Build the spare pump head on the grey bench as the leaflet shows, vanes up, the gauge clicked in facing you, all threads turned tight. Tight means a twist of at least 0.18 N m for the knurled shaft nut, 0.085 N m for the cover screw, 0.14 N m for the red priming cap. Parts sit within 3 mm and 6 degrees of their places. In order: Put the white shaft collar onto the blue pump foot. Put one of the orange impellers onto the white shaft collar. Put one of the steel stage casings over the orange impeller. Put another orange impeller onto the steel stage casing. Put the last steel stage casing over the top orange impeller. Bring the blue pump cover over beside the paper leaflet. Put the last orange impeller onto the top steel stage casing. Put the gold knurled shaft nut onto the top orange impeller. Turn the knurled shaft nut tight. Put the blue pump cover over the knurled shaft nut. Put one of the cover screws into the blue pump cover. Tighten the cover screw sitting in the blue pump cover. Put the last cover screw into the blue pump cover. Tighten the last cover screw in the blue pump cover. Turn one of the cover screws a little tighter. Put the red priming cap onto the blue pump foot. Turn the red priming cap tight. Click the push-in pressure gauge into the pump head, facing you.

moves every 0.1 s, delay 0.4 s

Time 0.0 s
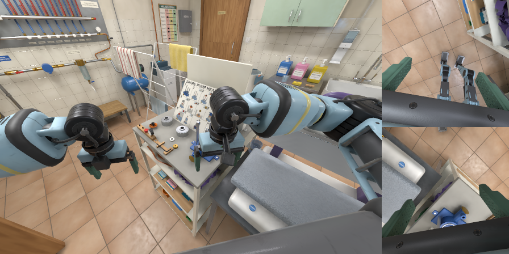C539 R520596313500600500401500483110e598550312 L439605312500600499599500516110e376560270 E490538

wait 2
B501502498
B502505497
B504507495
B505509494
B506511492
B506513491
B507515489
B509517488
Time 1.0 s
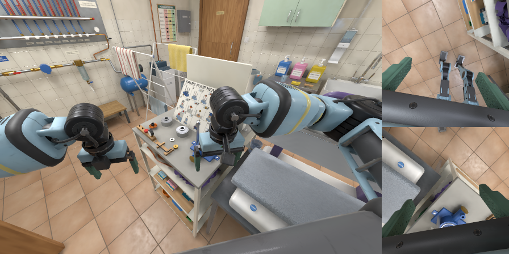C539 R520595313500600500401500483110e598550312 L439605312500600500599500516110e376560270 E490538

B510519487
B511521485
B512523484
B513524483
B514526481
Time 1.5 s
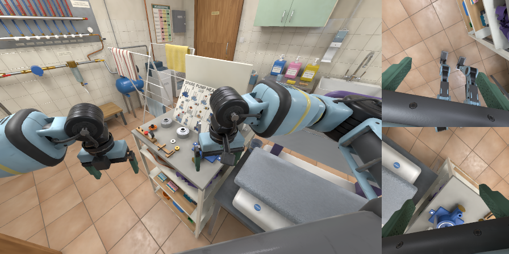C539 R520596313500600500401500483110e599550312 L439605312500600499599501516110e377560269 E490538

B515528480
B515529479
B516531478
B517532477
B518533477
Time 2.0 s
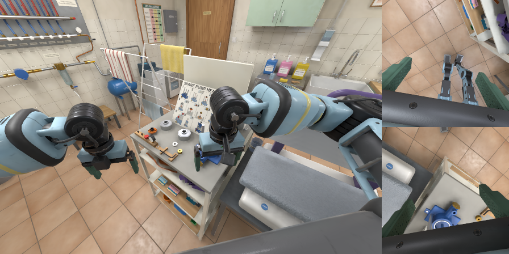C539 R520596313500600500401500483110e599550312 L439605312500600499599501516110e377560269 E490538

B518534476
B519536475
B519536474
B520537473
B520538473
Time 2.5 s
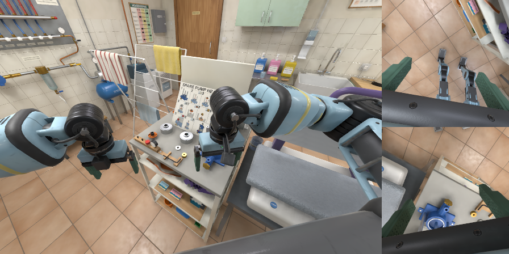C539 R520596313500600500401500483110e599550312 L439605312500600499599501516110e378560268 E490538

B520539473
B521539472
B521539472
B521539472
B521539472
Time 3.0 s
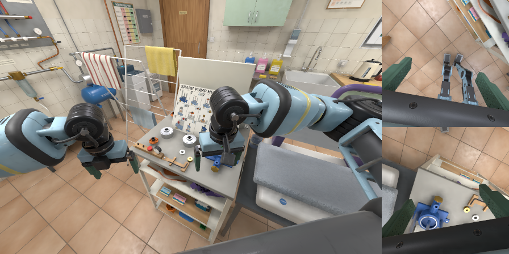C539 R520596313500600500401500483110e598550312 L439605312500600499599501516110e376560270 E490538

B521540472
B521540472
B521539472
B521539472
B521538472
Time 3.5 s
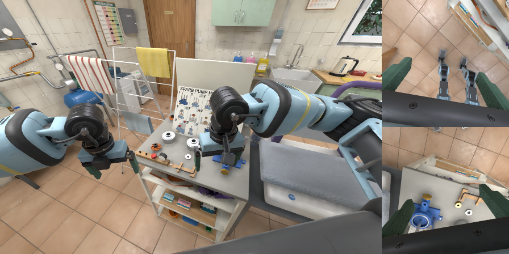C539 R520596313500600500401500483110e598550312 L439605312500600499599501516110e376560270 E490538

B520538473
B520537474
B520536474
B519535474
B518535475
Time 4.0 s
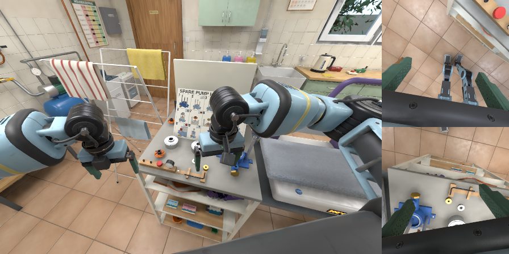C539 R521596313500600500401500483110e598550312 L439605312500600499599500516110e376560270 E490538

B517534477
B517532478
B516530478
B515529479
B515528480
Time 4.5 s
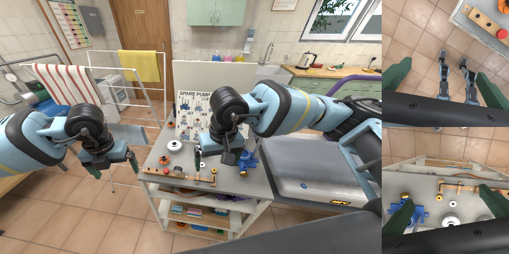C539 R521596313500600500401500483110e598550312 L439605312500600499599500516110e376560270 E490538

B514526482
B513524483
B512522484
B511521485
B509519486
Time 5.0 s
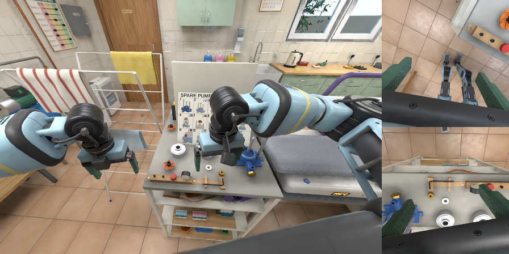C539 R521595313500600500401500483110e598550312 L439605312500600499599500516110e376560270 E490538

B508517488
B508515490
B507513491
B506511492
B504509493
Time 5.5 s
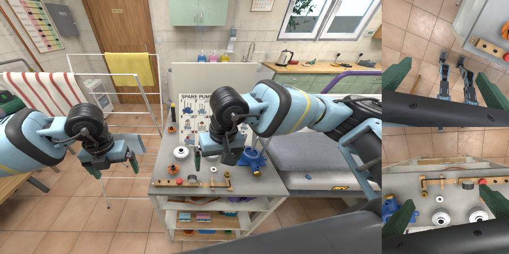C539 R521595313500600500401500483110e599550312 L439605312500600499599500516110e377560270 E490538

B503507495
B502504497
hold
hold
hold
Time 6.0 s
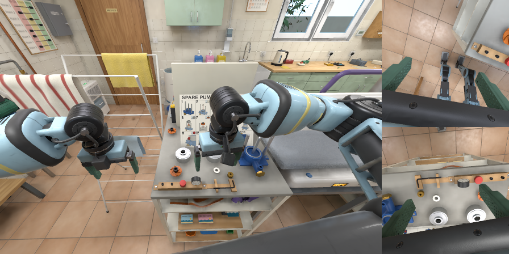C539 R521595313500600500401500483110e598550312 L439605312500600499599500516110e376560270 E490538

hold
hold
hold
hold
hold
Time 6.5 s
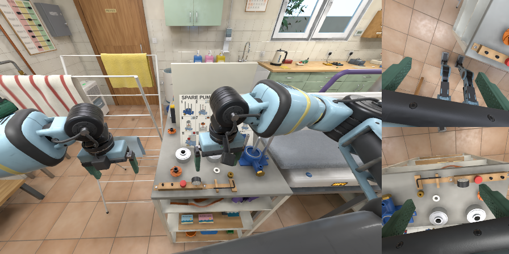C539 R520595313500600500401500483110e598550312 L439605312500600500599500516110e376560270 E490538

E495503
E485509
E479513
hold
hold
hold
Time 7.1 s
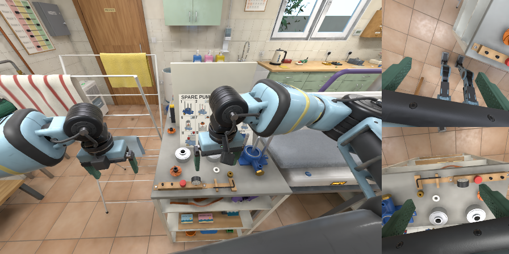C540 R518595314500600500402500480110e595550315 L436604310500600499598500519110e375560266 E488540

hold
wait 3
R502500502501507501500 L494500493
R505500505502517501500 L486500485
R508500508504530502500 L476500474
R512501511506540503500 L467500466
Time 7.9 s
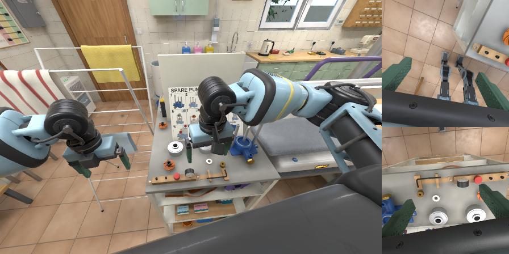C542 R514594314500600500403500475110e591549320 L433604307500600499597500524110e373559261 E486541

R514501513506547504500 L464500462
R515501514506550505500 L465500463
R515501514506550507500e517498491 L473500471
R515500514506550509500e518498491 L482500481
R516500515506550510500e517501491 L492500491
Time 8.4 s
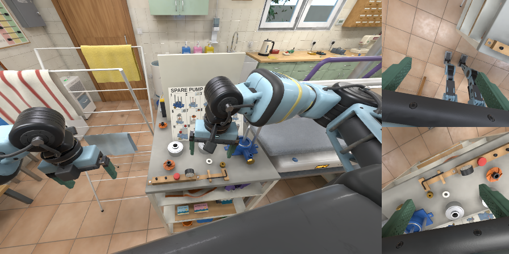C542 R519595320498600509407495535110e598549317 L419604293500600500597500524110e363559242 E486541

R516501515506550511500e516504491
R515499515506549513500e516503489
R515501515505549514500e516504489
R515501514505549515500
R515500514505548516500
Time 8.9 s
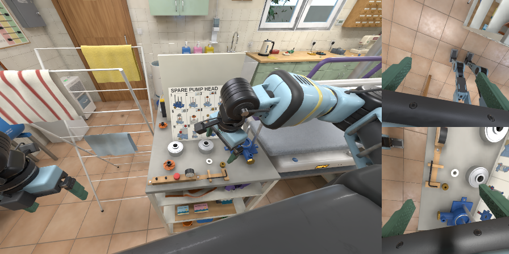C542 R528595327496597523477477594110e607549312 L410604283500600500597500524110e358557228 E486541

R515500514505547518500
R515500514505546520500
R514500514505545520500
R513500513504541519500e511503490
R510500509503531514500
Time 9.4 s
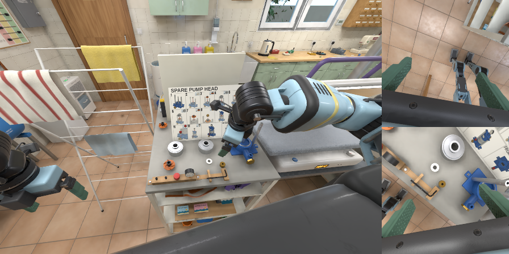C542 R535595335495594535559474576110e615553306 L410604284500600499597500524110e358557228 E486541

R507500506503520509500
R503500503501510504500
R501500501500503501500
hold
hold
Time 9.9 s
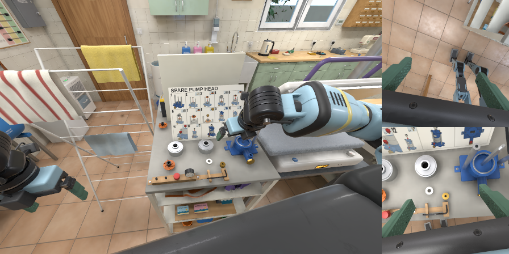C542 R542595341495589546599498515110e621555301 L410604284500600499597500524110e358557228 E486541

R496509500500499500460
R490520501500499500460
R483534503500500500460
R477546505500500500465
R474550504e477523515
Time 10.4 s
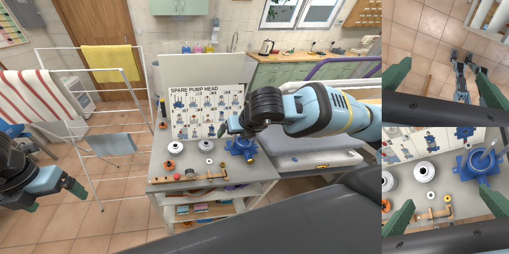C542 R542597342495588547599500510103e620556301 L410604284500600500597500524110e358557228 E486541

R475548504e477522513
R477541504e478521510
R481535502e481519508
R486524502
R491515501
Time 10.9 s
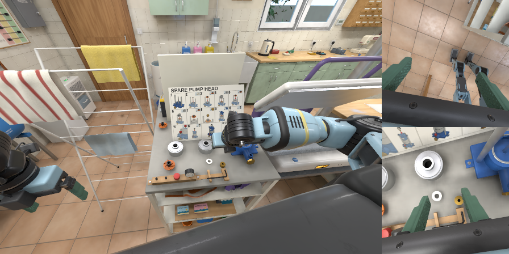C542 R529622344496588546599500510054e610567309 L410604284500600499597500524110e358557228 E486541

R496506501
hold
R500500500
hold
R500501500500500500492
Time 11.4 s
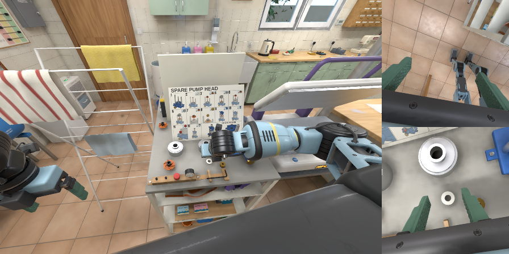C542 R523632345495588547599500510054e603574311 L410604284500600500597500524110e358557228 E486541

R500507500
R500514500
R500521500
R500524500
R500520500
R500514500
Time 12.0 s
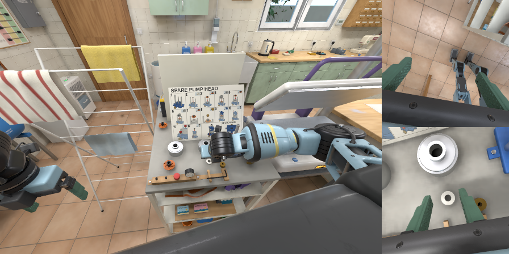C542 R523635345495588547599500510046e602575311 L410604284500600499597500524110e358557228 E486541

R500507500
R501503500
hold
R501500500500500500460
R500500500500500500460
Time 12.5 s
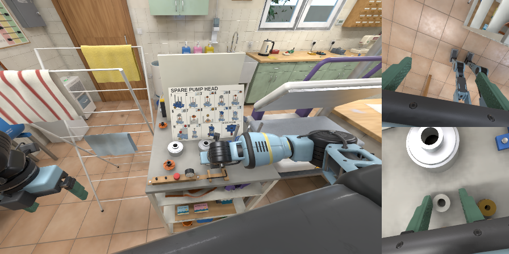C542 R523644345495588547599500510046e601580310 L410604284500600499597500524110e358557228 E486541

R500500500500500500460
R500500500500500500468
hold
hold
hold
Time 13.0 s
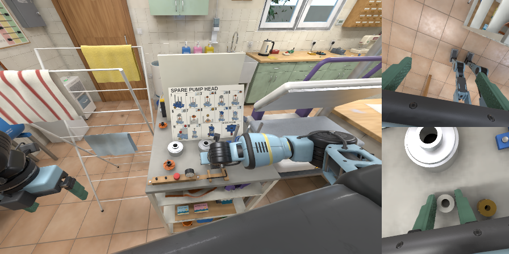C542 R523644345495588547599500510028e602580310 L410604284500600499597500524110e358557228 E486541

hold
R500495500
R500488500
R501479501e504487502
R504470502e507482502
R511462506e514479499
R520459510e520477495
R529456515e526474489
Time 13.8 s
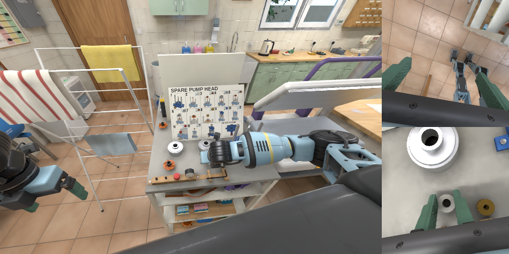C542 R523641345495588547599500510027e602577310 L410604284500600499597500524110e358557228 E486541

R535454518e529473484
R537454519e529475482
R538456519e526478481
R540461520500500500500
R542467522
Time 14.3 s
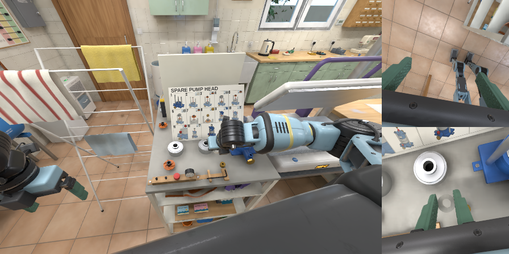C542 R536616351495588547599500510027e614564306 L410604284500600500597500524110e358557228 E486541

R543481522
R542493521
R534504517
R525509513
R514509507
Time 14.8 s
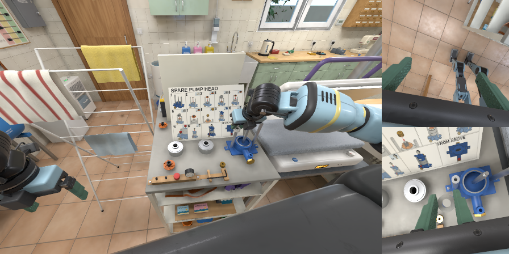C542 R558597362495588547599500511027e627555295 L410604284500600500597500524110e358557228 E486541

R506507503
R502504501
hold
hold
R500502502
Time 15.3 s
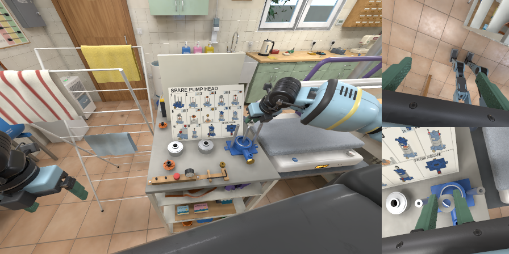C542 R570601368495588547599500511027e630556290 L410604284500600499597500524110e358557228 E486541

R500504504
R500507504
R500509504
R500511502
R500511501
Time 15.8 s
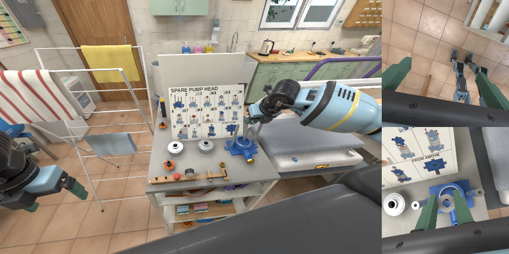C542 R570602369495588547599500511027e630556290 L410604284500600499597500524110e358557228 E486541

R500509500
R499506500
R499503500
R500501500
hold
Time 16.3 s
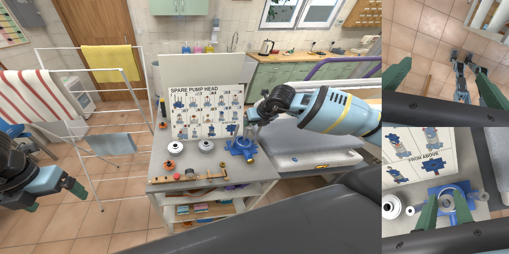C542 R570608370495588547599500511027e630558291 L410604284500600499597500524110e358557228 E486541

hold
R500505500
R500512500
R500521500
R500526500e499504501
R500530500e499504501
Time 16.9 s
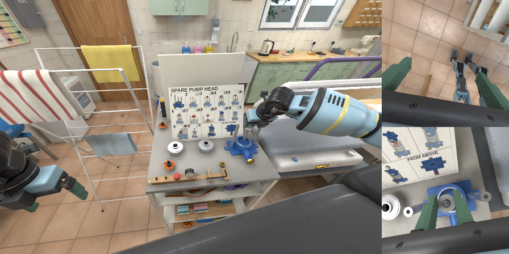C542 R570610370495588547599500511027e629558291 L410604284500600499597500524110e358557228 E486541

R500530500501500500500
R501530500
R501527500
R500521500
R500515500
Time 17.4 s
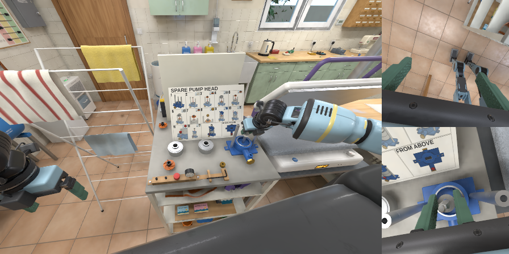C542 R570625370495588547599500511027e629562291 L410604284500600499597500524110e358557228 E486541

R500510500
R500505500
hold
hold
R500500500500500500510
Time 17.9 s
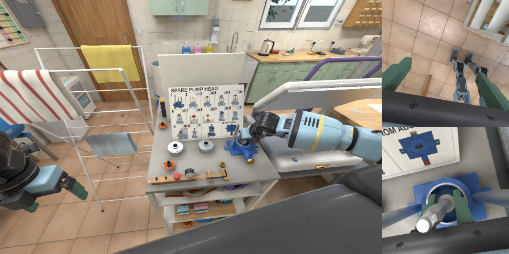C542 R570634370495588547599500511027e627565292 L410604284500600499597500524110e358557228 E486541

R500500500500500500506
hold
hold
R501500500
R501497499
R501492496
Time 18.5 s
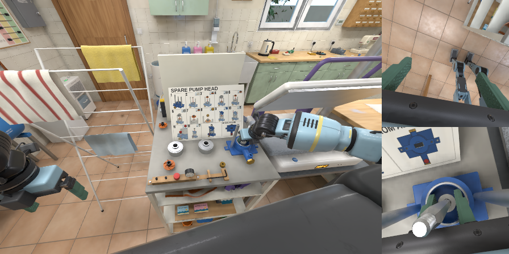C542 R570634370495588547599500511030e628565292 L410604284500600499597500524110e358557228 E486541

R501483489
R498478480
R490477474
R480481472
R465488475
R451495481499500500513e479505526
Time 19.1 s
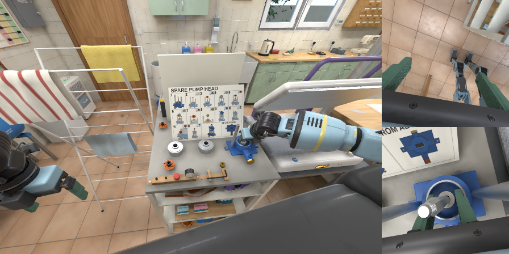C542 R570628365495588547599500511033e630563289 L410604284500600499597500524110e358557228 E486541

R442499486e468509536
R438501489e460512539
R437503488e454514539
R437501489e449513536
R437501489e445512532
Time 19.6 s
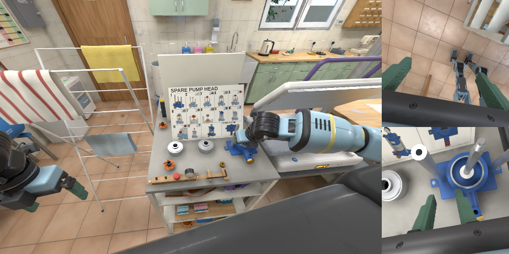C542 R549622354495588547599500511046e623564298 L410604284500600499597500524110e358557228 E486541

R437501488e441511527
R437502488e439510522
R437502489e438509517
R438502489500500500500e438507512
R442504489e440506507
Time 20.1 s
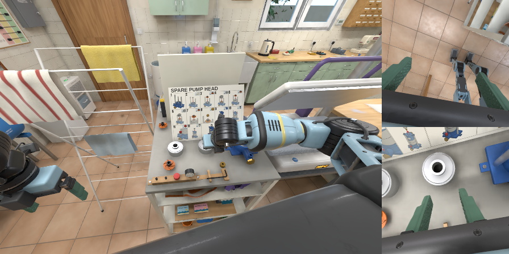C542 R514623347495588547599500510046e595571316 L410604284500600499597500524110e358557228 E486541

R449505490
R459506492
R473506495
R486505497 L500500500
R494503499
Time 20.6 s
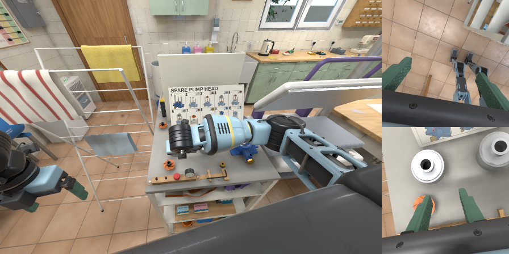C542 R482624341496588547599500510046e562575322 L410604284500600499597500524110e359557228 E486541

hold
hold
hold
R500506499500497500492
R500514498500495500500
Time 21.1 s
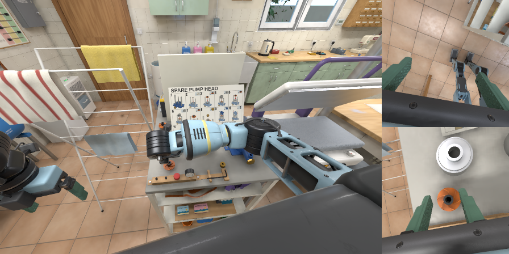C542 R474627339495588547599500510046e554576321 L410604284500600499597500524110e358557228 E486541

R501521498499495501500
R501524499499496501500
R501521500500497500500
R500514500
R499507500
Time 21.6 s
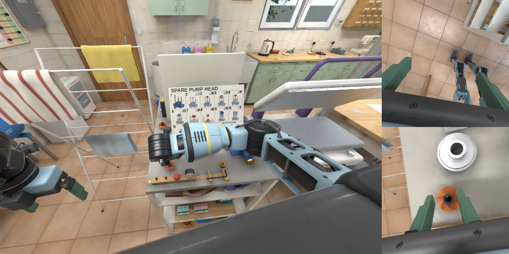C542 R474633339492589546599501516038e556579320 L410604284500600499597500524110e358557228 E486541

hold
hold
R501500500500500500462
hold
R500500500
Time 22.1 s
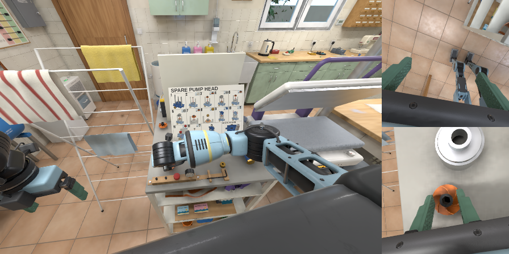C542 R474639339491588546598500518038e556582319 L410604284500600499597500524110e358557228 E486541

hold
hold
hold
R500494500
R502488501
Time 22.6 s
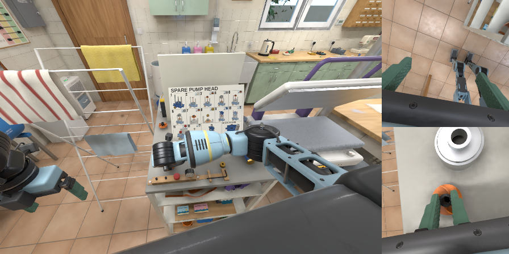C542 R474639339491588546598500518019e556582319 L410604284500600499597500524110e358557228 E486541

R511479504500501500500
R521472506
R535468511500501500500
R546467515500502500500e545478504
R553468516e551477500
R554468517500502500500e552478495
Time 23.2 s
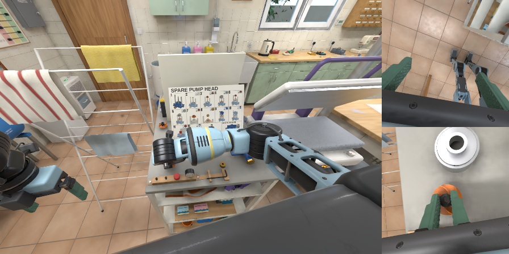C542 R479630340491588546598501518019e562578321 L410604284500600499597500524110e359557228 E486541

R555469517500502499500
R555468518500502499500
R556469517499502500500
R555469517499502500500
R555470517500502500500
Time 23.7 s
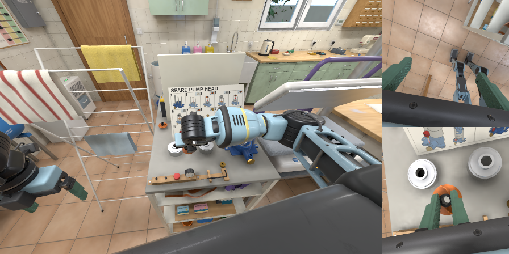C542 R506612349493588547599501515019e588566319 L410604284500600500597500524110e358557228 E486541

R555471518500502500500
R556477518e536486473
R556484518500501499500e533488472
R555493517
R552499517
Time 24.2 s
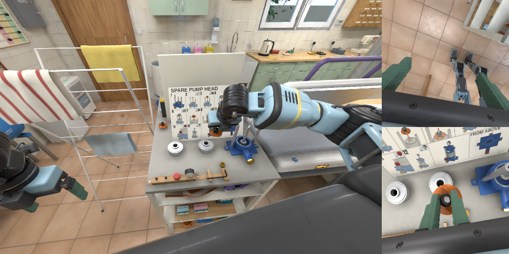C542 R534597357494588546599501512019e613558307 L410604284500600499597500524110e358557228 E486541

R542507513
R531510510501501500500
R517510506
R507507503
R502505500
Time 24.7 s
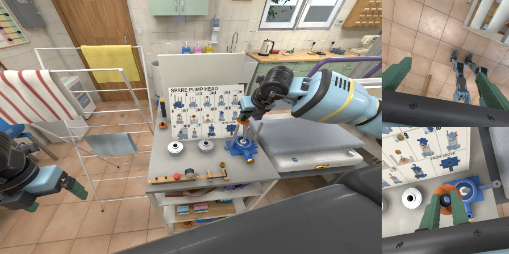C542 R565593367495589546599500511019e628555293 L410604284500600499597500524110e358557228 E486541

hold
R500500500
hold
hold
hold
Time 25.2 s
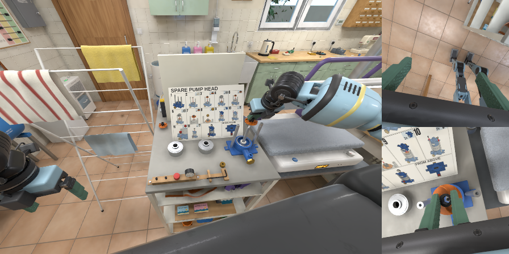C542 R570596369495588547600500510019e630556290 L410604284500600499597500524110e358557228 E486541

R500503500
R500507499499500500500
R500511499
R500512500
R500511500
R500508500
R500504500
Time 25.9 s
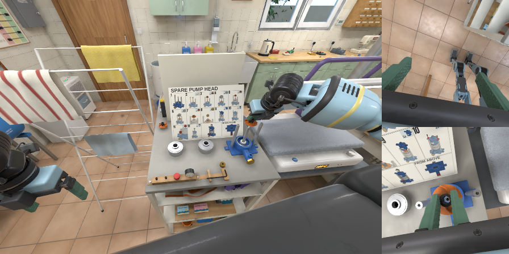C542 R570598369495589546600500510019e630556291 L410604284500600499597500524110e358557228 E486541

hold
hold
R500507500
R500515500
R500524500
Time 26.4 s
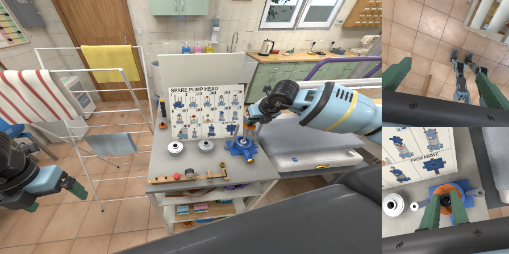C542 R570603369495589546600500510019e630557290 L410604284500600499597500524110e358557228 E486541

R500531500
R500535500
R500533500
R500527500e498504502
R500521500
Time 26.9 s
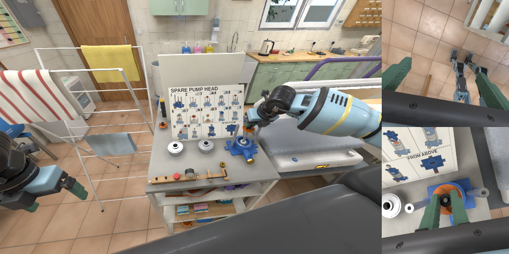C542 R570610369495589546600500510019e630560290 L410604284500600499597500524110e358557228 E486541

R500512500
R500507500
hold
hold
hold
